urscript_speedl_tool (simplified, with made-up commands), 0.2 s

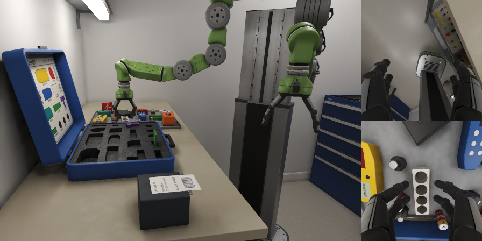R -289 325 1287, 0 100 0, 96 0 28, 51, tips 18 -33 147, 18 34 147, -18 34 147, -18 -34 147. L 348 199 745, 0 100 0, -91 0 41, 126, tips 18 74 147, 18 -74 147, -18 -74 147, -18 74 147. Base. Camera 1225, 1 26 97, 100 -3 0

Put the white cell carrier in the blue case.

right: speedl(in_tool([-0.004, 0.002, 0.045, 0.00, 0.00, 0.00]), a=5)
right: rq_move(168)
right: set_thumb([0.000, 0.007, -0.002])
right: set_index([0.000, -0.011, -0.002])
right: set_middle([0.000, -0.014, -0.002])
right: set_ring([0.000, 0.012, -0.002])
left: speedl(in_tool([0.000, 0.000, 0.000, 0.00, 0.00, 0.00]), a=5)
left: rq_move(0)
left: set_thumb([0.000, 0.000, 0.000])
left: set_index([0.000, 0.000, 0.000])
left: set_middle([0.000, 0.000, 0.000])
left: set_ring([0.000, 0.000, 0.000])
set_base([0.000, 0.000, 0.00])
